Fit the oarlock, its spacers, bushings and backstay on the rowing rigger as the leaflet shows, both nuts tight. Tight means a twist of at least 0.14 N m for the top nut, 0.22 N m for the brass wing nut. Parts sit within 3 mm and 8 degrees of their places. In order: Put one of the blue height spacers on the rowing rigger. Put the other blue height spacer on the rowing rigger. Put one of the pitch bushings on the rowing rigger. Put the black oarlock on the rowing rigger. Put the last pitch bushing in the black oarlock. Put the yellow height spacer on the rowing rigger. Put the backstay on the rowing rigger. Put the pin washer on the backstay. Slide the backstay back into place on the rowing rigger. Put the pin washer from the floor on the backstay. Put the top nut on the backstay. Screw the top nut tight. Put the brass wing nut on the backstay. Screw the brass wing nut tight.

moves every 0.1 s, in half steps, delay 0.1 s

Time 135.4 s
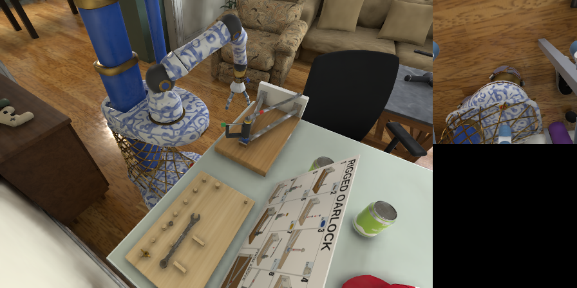C548 R535705524500600500518500402142t500418647i571541647m429541647e514581476

hold
R500500500500502500500
R500500498
hold
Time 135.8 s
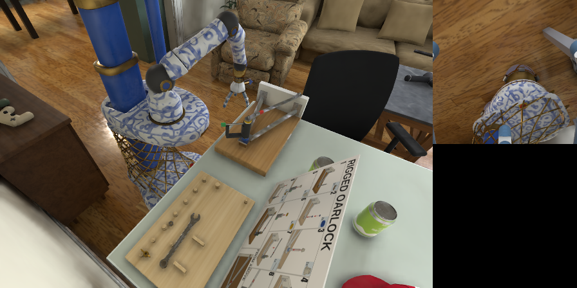C548 R536705524500600500498500400142t500418647i571541647m429541647e511579478

B497502500
B492505500
B487508500
B482510500
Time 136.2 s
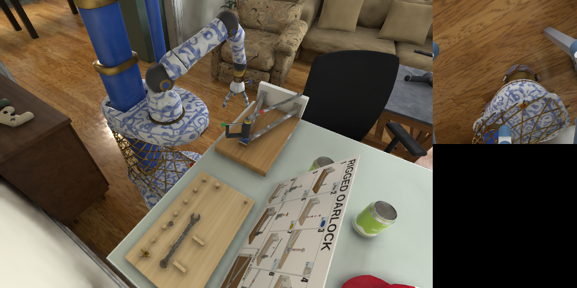C548 R535705525500600500498500400142t500418647i571541647m429541647e510579480

B477513500
B472516500
B469519501
B466520501
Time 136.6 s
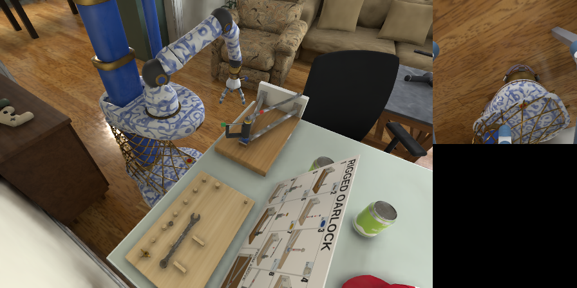C548 R529705535500600500498500400142t500418647i571541647m429541647e505579490

B464521500
B462522500
B462522500
B463522500
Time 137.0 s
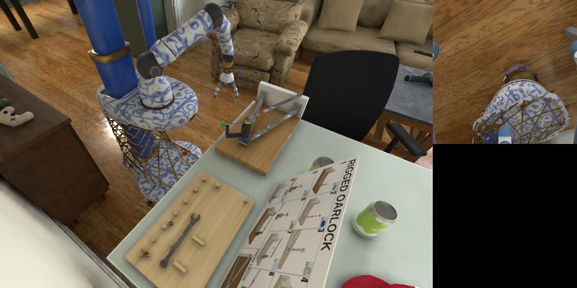C548 R519705551500600500498500400142t500418647i571541647m429541647e495579506

B464521501
B466520501
B469518500
B473516500
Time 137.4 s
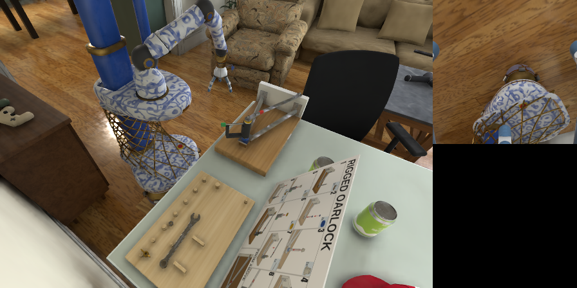C548 R510705568500600500498500400142t500418647i571541647m429541647e486579522

B477514500
B482511500
B487508500
B492504500
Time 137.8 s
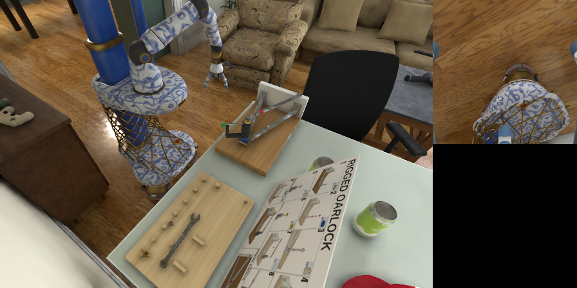C548 R504705578500600500498500400142t500418647i571541647m429541647e480579533

hold
hold
hold
hold
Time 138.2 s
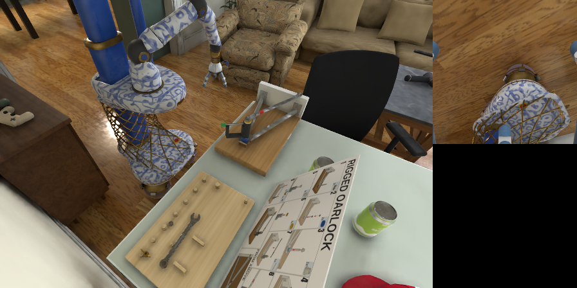C548 R503705580500600500498500400142t500418647i571541647m429541647e479579534

hold
R500502500
R500508500e500510500
R500516500e500518500
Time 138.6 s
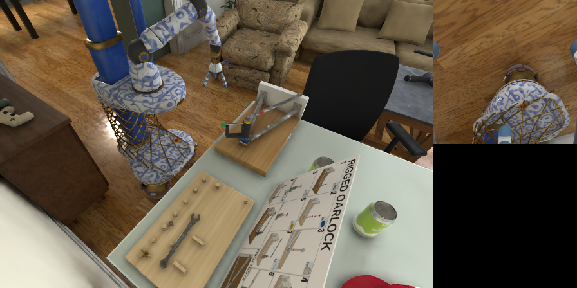C548 R503706580500600500498500400142t500418647i571541647m429541647e479580534

R500522500e500524500
R500530500e500530500
R500538500e500538500
R500542500e500542500
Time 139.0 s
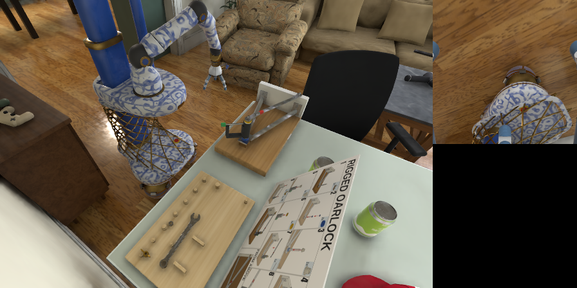C548 R503713580500600500498500400142t500418647i571541647m429541647e479587534

R500548500e500546502
R500548500e500546502
R500544500e500544502
R500540500e500540500
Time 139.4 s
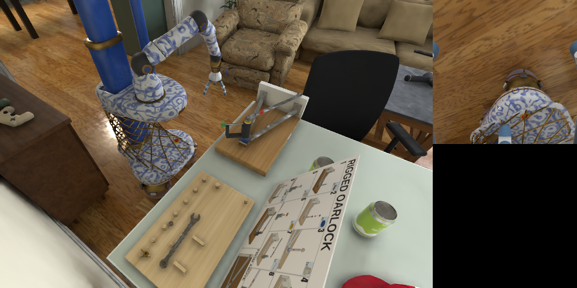C548 R503723580500600500498500400142t500418647i571541647m429541647e479597535

R500538500e500538500
R500540500e500538500
R500538500e500538500
R500536500e500536498
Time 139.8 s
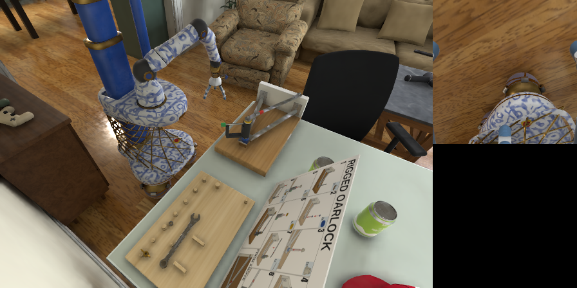C548 R503732580500600500498500400142t500418647i571541647m429541647e479606535

R500538498e500538500
R500534500e500536500
R500534500e500536500
R500536500e500536500
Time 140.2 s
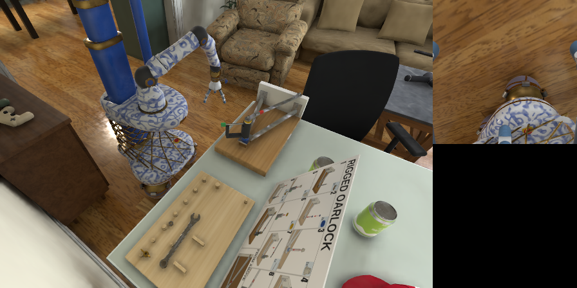C548 R503740580500600500498500400142t500418647i571541647m429541647e479614535

R500538500e500538500
R500536500e500538500
R500536500e500538500
R500536500e500538500
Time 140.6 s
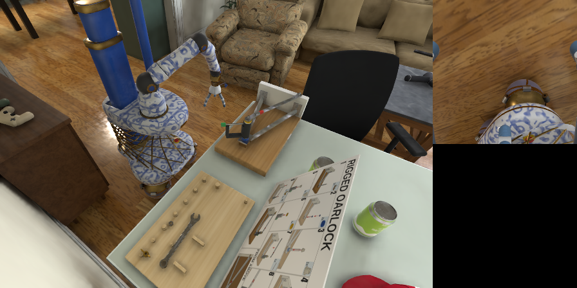C548 R503747580500600500498500400142t500418647i571541647m429541647e479621535

R500538500e500538500
R500538500e500538500
R500538500e500538500
R500536500e498536500
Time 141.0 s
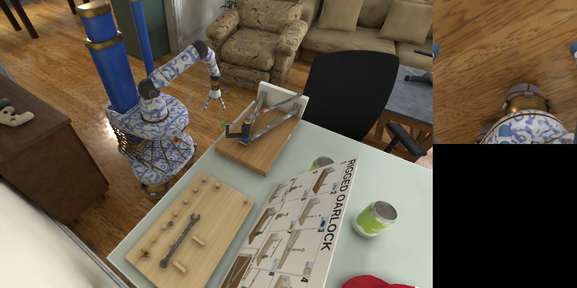C548 R503756580500600500498500400142t500418647i571541647m429541647e479629535

R500538500e500538500
R500538500e500538500
R500536498e500536500
R500534500e500534498
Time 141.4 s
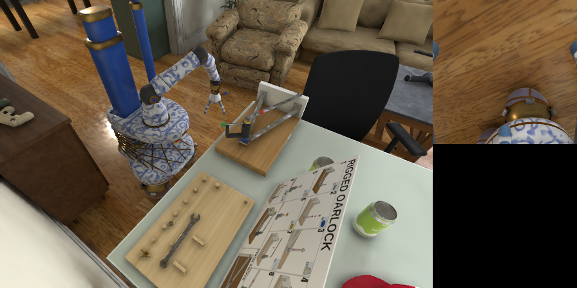C548 R503765580500600500498500400142t500418647i571541647m429541647e479639535

R500536500e500536500
R500534500e500536500
R500536500e500536500
R500536500e500538500
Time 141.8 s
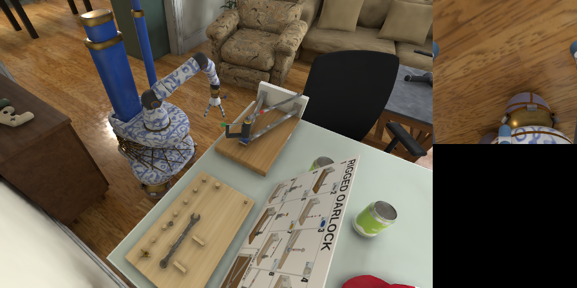C548 R503772580500600500498500400142t500418647i571541647m429541647e479645535

R500536500e500538500
R500538500e500538500
R500538500e500538500
R500538500e500538500
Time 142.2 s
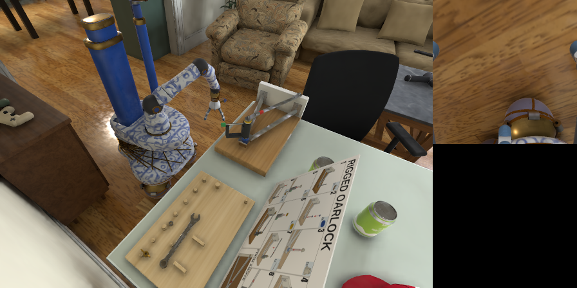C548 R503782580500600500498500400142t500418647i571541647m429541647e479656535

R500534500e500536500
R500530500e498532498
R500522500e497526497
R500514500e499518496
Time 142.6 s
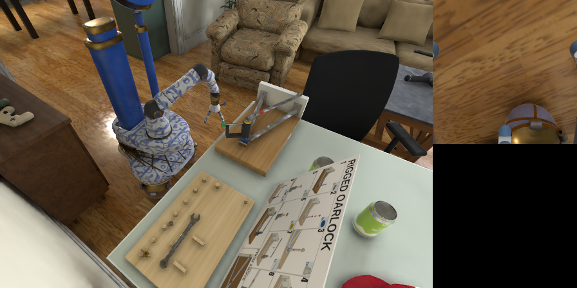C548 R503789580500600500498500400142t500418647i571541647m429541647e479663535

R500508498
hold
hold
hold
R503500479500496500500t500504500i497499500m503498500
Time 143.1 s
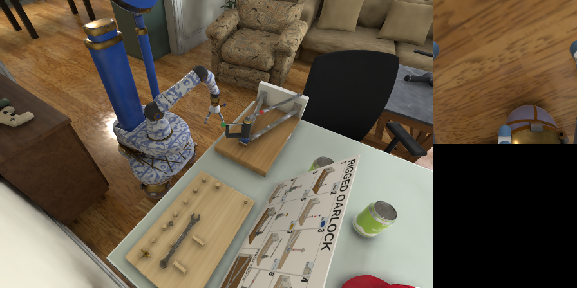C548 R503790580500600500498500400142t500418647i571541647m429541647e479664534

R508498453500492500500t500509500i492496500m508495500e500482484
R512496429500486500500t500512500i490495499m510494499
R514496411500480500500t500511500i491495499m509495499
R514498400500478500500t500508500i492495499m509495499
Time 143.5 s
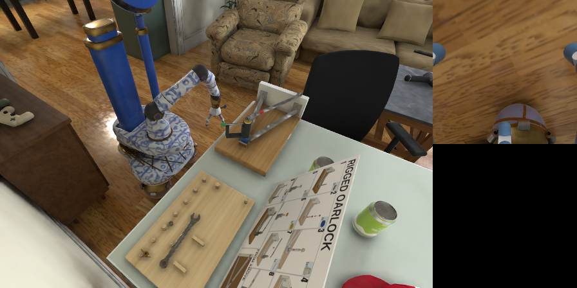C548 R504789570500600500505500400132t500426647i564537647m436537647e479661530

R510500399500476500500t500506500i490494500m510494500
R507500398500474500500t500505500i490494500m511494500
R505500398500474500500t500505500i489494500m511494500
R501502399498474502500t500507500i490494500m511494500
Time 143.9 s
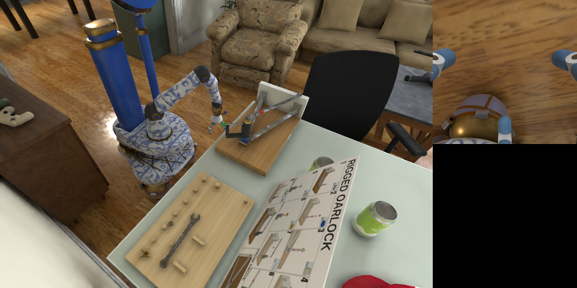C548 R507789548501600501523501403108t500435647i553530647m448530647e483655517

R501504399498472500500t500507500i490494500m511494500
R499506398500470500500t500508500i489494498m511494497e511492430
R495506399500468500500t500508500i489494494m510494493e509496424
R491506399500468500500t500509500i490494490m510494489e504496429
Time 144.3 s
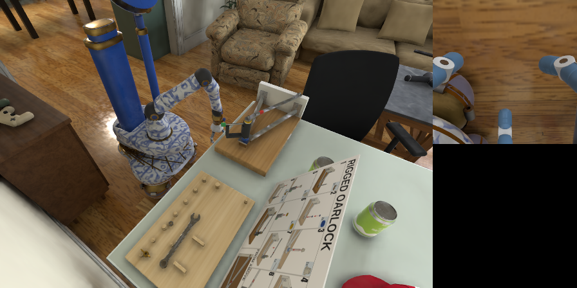C548 R507790525501600501544500410084t500444647i541523646m460523646e485652502

R489508400500468500500t500509500i489494488m510494489
R489510400500468500500t500511495i490494491m510494492
R487512400498468500500t500512491i490495495m510494496
R485514401498466500500t500512488i491495498m508495498
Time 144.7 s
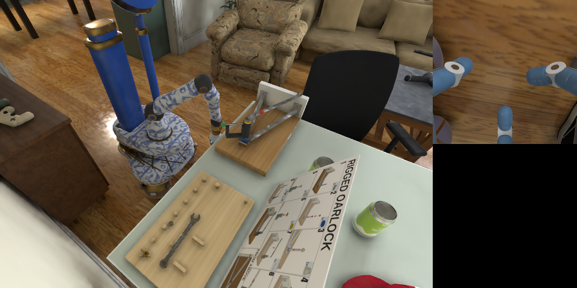C548 R504792502501600501565500424056t500455646i527516634m473516634e486652487

R483516401500466500500t500512490i495497500m505497500
R481518402500466500500t500510494i496498500m503498500
R480520404500466500500t500508497i498499500
R478522403500466500500t500506499
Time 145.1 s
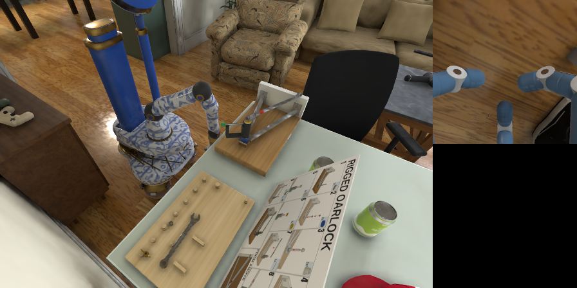C548 R500796477500600501585500447033t500471633i519511633m481511633e484655468

R476524405500464500500t500505500e482522420
R475526407498464500500t500505500e478526421
R475528407500464500500t500504499i497498499m503499499
R473532410500464498500t500502500i500499500m501500500
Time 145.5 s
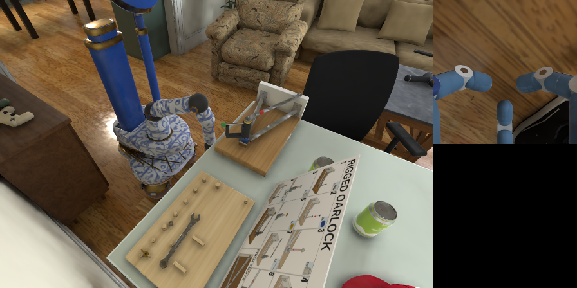C548 R494802456500600500596500472027t500478633i518511633m481511633e478661448

R472534412500466498500
R472536414500466500500i501501500
R471542416500464500500m499500500
R471548420500462498500
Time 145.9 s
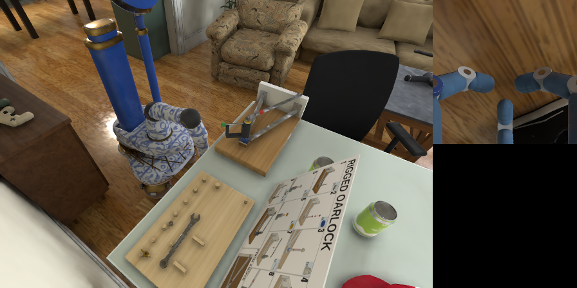C548 R487810437500600501600500499025t500479633i518510632m483510632e468670431

R472554422498464498500
R471562427498464498500
R473568434500466498500
R477574446500468498500
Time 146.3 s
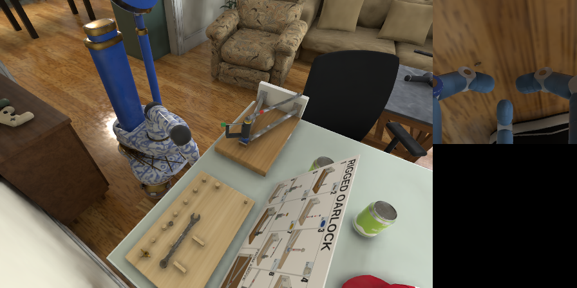C548 R480823420500600501596500527026t500479633i518511632m482510632e458685418

R482576457498472498500
R490560474498480500500
R497540486498488500500
R501520496498494498500
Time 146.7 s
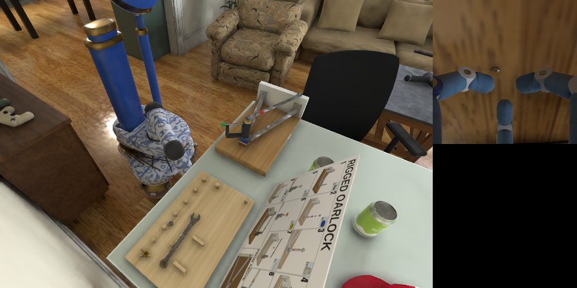C548 R477837413500600501590500543026t500479633i518511632m482510632e453697414

hold
hold
R500500498500500500500
hold
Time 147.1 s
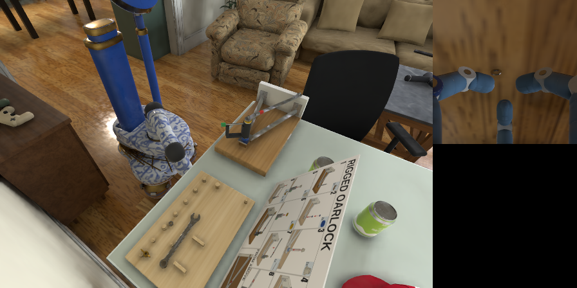C548 R477839412500600500589500546026t500479633i518511632m482510632e454699415

hold
R492514494500496500500
R487532489500494500500
R490538490500496500500e482542494
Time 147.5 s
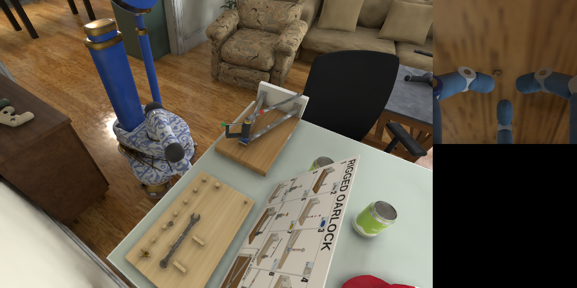C548 R476842411500600500588500547026t500479633i518511632m482510632e452703414

R495538495
R497532497
R498524498
R497514503
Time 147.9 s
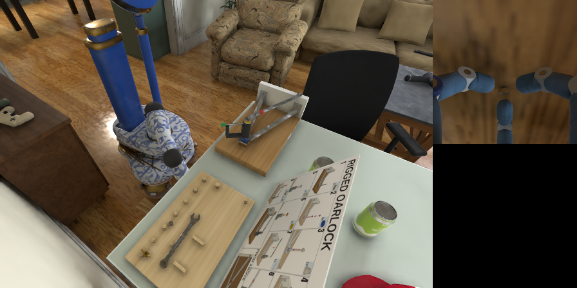C548 R474849410500600500588500548026t500479633i518511632m482510632e450710414

R493504504
R491498504
R491498504
R493494504
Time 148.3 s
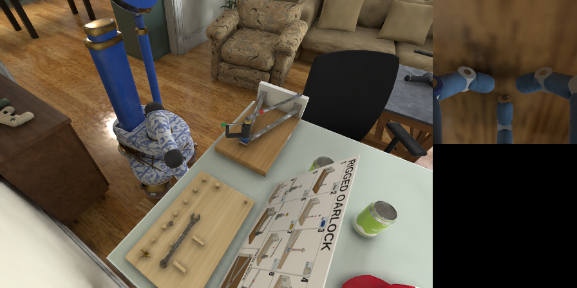C548 R473851411500600500588500548026t500479633i518511632m482510632e451710414

R500488502
R506484499
R507484496
R509486494
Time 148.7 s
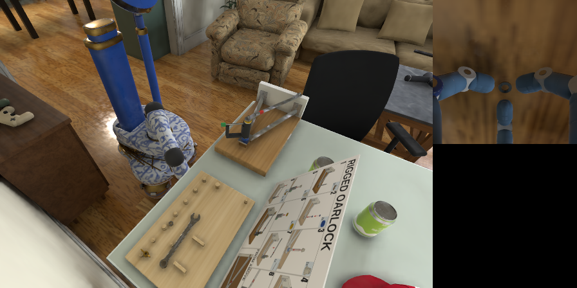C548 R473848411500600500588500548026t500479633i518511632m482510632e452707414

R509488494
R505494497
hold
hold
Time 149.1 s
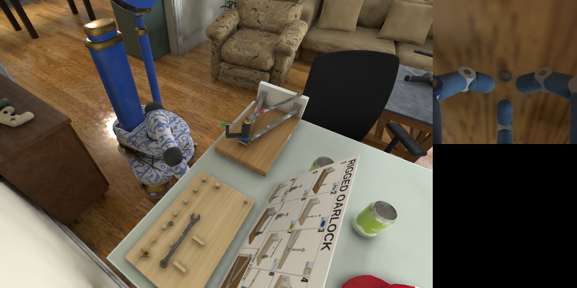C548 R474846410500600500588500548026t500479633i518511632m482510632e451706414

hold
R500516500
R500532500
R500532500
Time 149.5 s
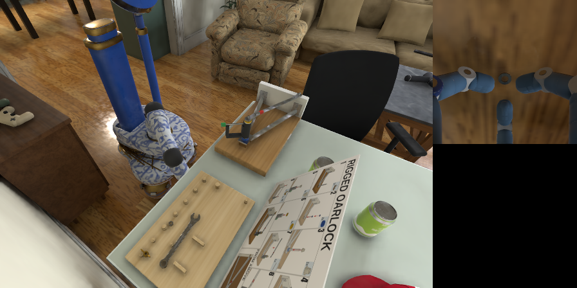C548 R475850410500600500588500548026t500479633i518511632m482510632e451710414

R500524500
R500514500
hold
Rt500504501i497498501m503498501
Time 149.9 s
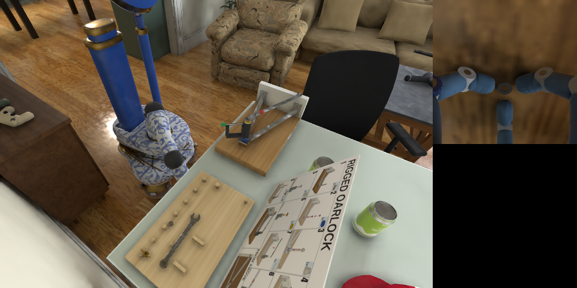C548 R475852410500600500588500548025t500480632i518511632m482510631e450713414

hold
Ri497498501
Rt500503501i496498501m503498501
Rt500503501m503498501
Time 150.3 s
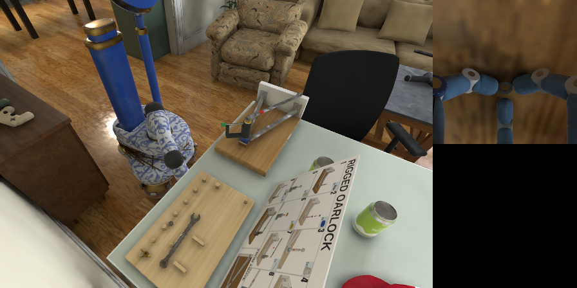C548 R475852410500600500588500548018t500484632i515509632m485509632e451712414

Ri496498501m503498501
Rt500503501i496498501m504498501
Rt500503501i496498501
Rt500503501i496498501m504498501
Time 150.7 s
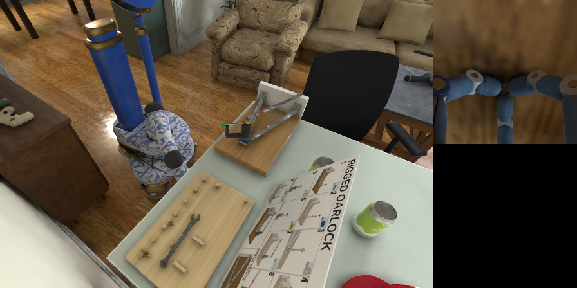C548 R475852410500600500588500548010t500487632i511507632m488507632e451712414

Rt500499500i499499500m501500500
Rt500501498i497498497m503498497
Rt500502497i496497496m504498496
Rt500503498i496498497m504498497
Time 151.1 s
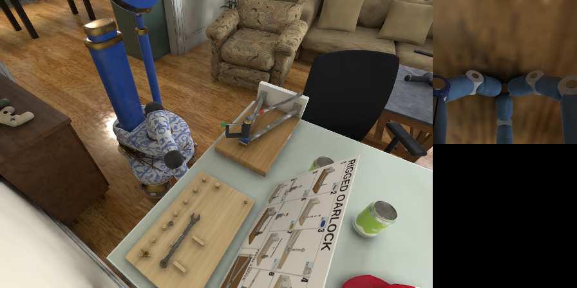C548 R475852410500600500588500548010t500487631i511506632m488506631e451713414

Rt500502499i496498498m504498498
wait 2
R498498500
R498492500
R500484500
R500480500
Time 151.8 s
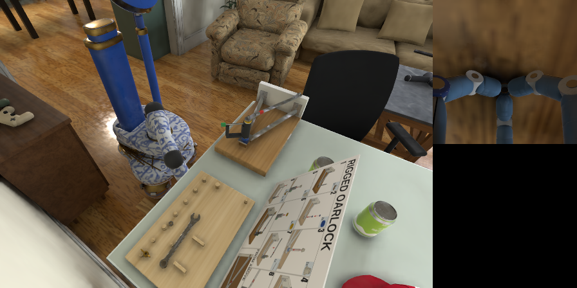C548 R474851410500600500588500548010t500487632i511506632m488506632e451711414

R500480500t500503499
R500476500
R500462502e490466492
R500446502e490450492
